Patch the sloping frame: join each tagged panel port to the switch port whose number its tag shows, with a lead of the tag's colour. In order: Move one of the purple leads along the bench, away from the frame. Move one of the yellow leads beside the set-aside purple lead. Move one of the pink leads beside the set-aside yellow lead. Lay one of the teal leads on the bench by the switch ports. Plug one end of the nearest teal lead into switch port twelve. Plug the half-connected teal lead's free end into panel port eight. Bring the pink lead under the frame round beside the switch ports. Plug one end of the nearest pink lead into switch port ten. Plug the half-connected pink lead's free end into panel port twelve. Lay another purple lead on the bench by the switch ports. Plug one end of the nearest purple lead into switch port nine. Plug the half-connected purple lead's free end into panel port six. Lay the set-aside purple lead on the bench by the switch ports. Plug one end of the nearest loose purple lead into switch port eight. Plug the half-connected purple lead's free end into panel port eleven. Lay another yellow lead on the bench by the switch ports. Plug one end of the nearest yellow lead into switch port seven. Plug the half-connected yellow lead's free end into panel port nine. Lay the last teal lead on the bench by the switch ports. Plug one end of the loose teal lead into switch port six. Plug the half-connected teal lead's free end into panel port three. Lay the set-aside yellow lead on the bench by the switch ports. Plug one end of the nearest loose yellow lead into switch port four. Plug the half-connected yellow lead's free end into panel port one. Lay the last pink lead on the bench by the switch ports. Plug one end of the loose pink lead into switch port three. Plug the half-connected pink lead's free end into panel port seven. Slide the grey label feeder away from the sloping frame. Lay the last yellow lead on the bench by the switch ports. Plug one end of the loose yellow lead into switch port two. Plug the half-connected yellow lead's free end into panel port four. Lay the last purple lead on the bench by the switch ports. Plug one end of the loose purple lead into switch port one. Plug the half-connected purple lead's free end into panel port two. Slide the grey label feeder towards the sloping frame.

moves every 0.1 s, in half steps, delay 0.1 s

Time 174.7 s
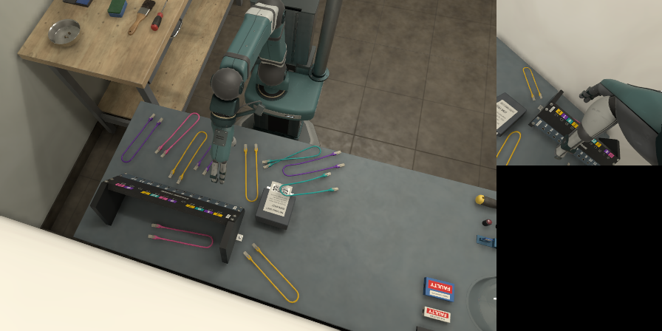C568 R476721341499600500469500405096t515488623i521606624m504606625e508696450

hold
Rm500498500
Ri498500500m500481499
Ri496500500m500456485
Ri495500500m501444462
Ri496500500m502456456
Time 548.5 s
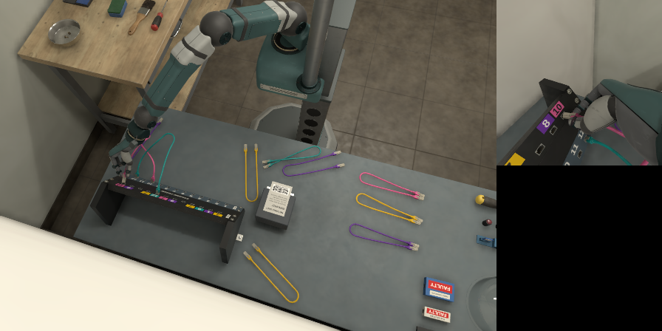C568 R378777355500573432402514515000t515536624i516558626m506545562e469695437

R501502497
hold
R499502498
hold
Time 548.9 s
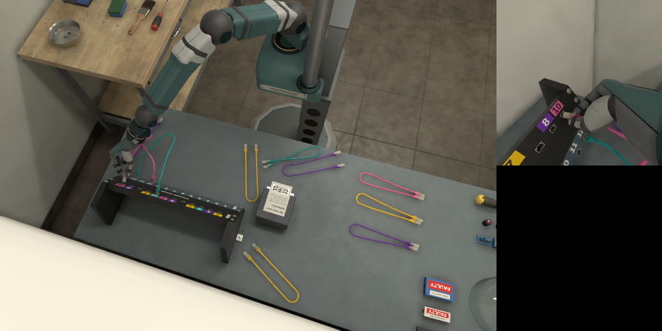C568 R379777355500573432402514515001t516536624i516559626m506545562e469694437

hold
R498502496499498503500
R497504495500498504500
R498504496
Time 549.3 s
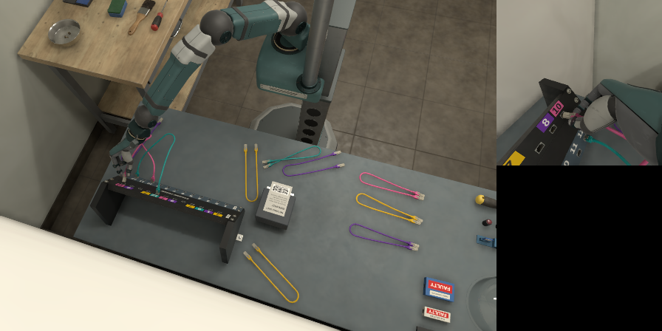C568 R379777355500573431402513514001t516536624i516559626m506545562e469695437

hold
hold
R502502499
hold
R499502498
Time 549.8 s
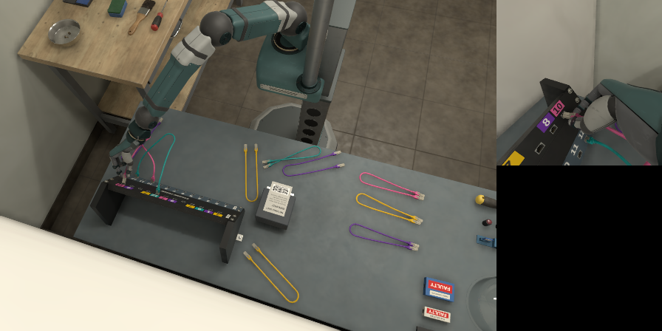C568 R378777354499573431402512514001t516536624i516559626m506545562e469696437

hold
hold
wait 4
R500502500
hold
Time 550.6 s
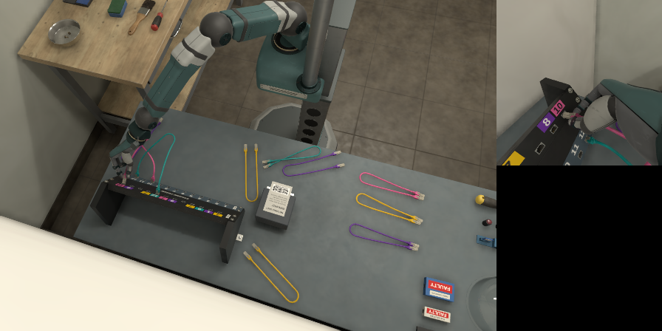C568 R378778354499573431402512514001t516536624i516559626m506545562e469696436

hold
R500500500
hold
R499502498
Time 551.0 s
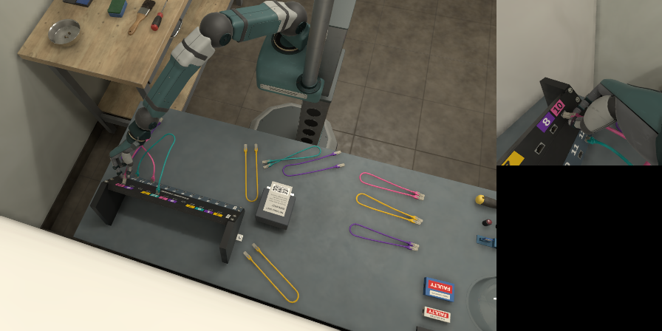C568 R378778354499573431402512514001t516536624i516559626m506545562e469696436

hold
hold
Rt502511496i502487495
Rt502513495i503485494
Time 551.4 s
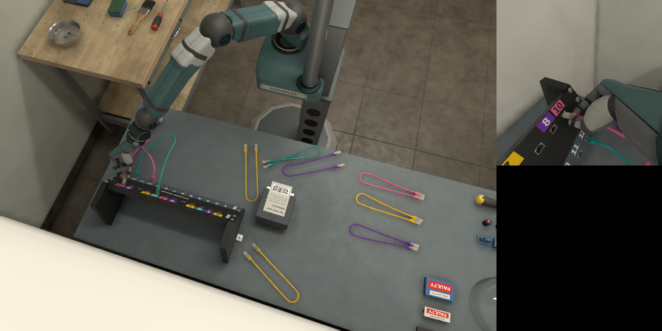C568 R378778354499573431402512514001t515536624i516559626m506545562e468696436

R500500500t502516495i503483494
Rt502518494i503482493
Rt502513496i502486495
Rt502509497i502489496
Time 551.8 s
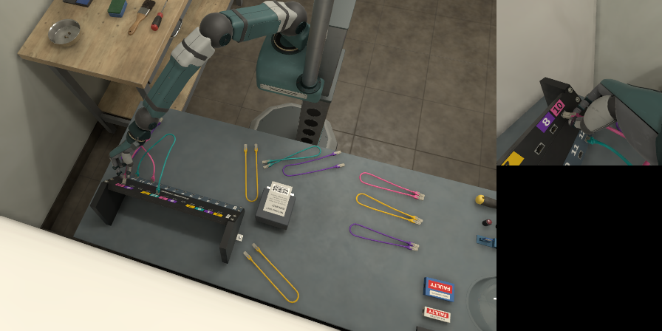C568 R378778354499573431402512514000t516536624i516558626m506545562e468696436

hold
R497500499506500493500t501509497
R496498495512498488500i501490497
R495496494518494487500t501511497i501489497
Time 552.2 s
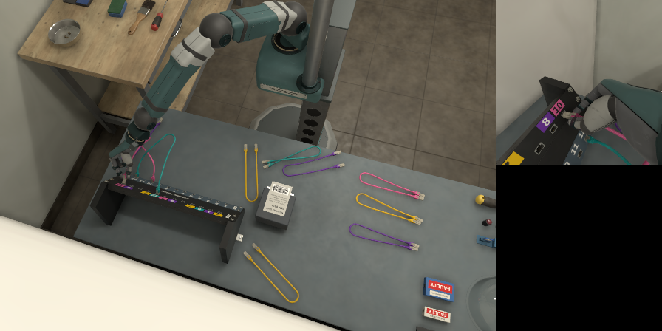C568 R378778354501574432402513514001t516535624i516558626m506545563e468697436

R495494494521488488500t502513496i502487496
R494494492523486492500t503515495i503485494
R492494493521484492500t503517494i503483493
R494498492519486493500t503519493i503481492
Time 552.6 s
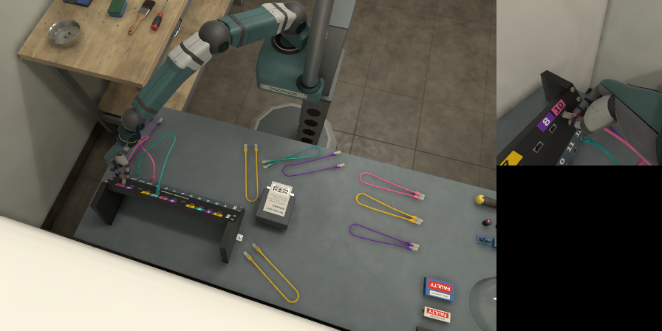C568 R377777354512583446402520509001t515536624i516558626m506545562e466702435

R494500492514490493500t503521492i503480492
R497500493507494497500t504521492
R498502492
R502502490
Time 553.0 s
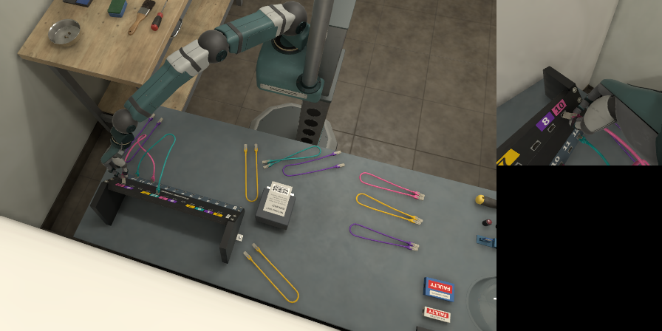C568 R376777353518587454403523505000t514536624i516558626m506545562e464710433

hold
R502504490
R502504490
hold
